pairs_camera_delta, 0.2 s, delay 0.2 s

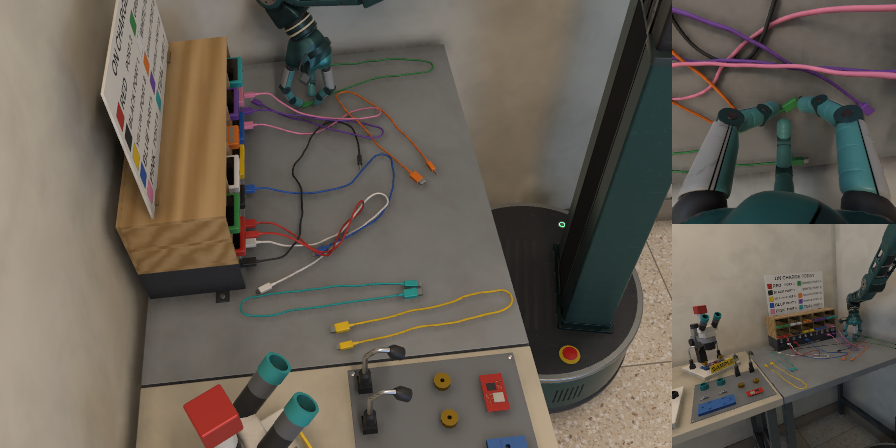R -53 -266 1540, 1 63 78, -84 -41 34, 22, tips 0 -15 153, 24 14 153, -14 8 153. Base. Camera 1058, -6 -62 -78

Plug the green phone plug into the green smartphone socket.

position x=+0 y=+2 z=+2 rotation rx=-0.2 ry=-0.7 rz=-0.1 grip=-1 thumb thumb_x=+0 thumb_y=+0 thumb_z=+0 index index_x=+0 index_y=+0 index_z=+0 middle middle_x=+0 middle_y=+0 middle_z=+0
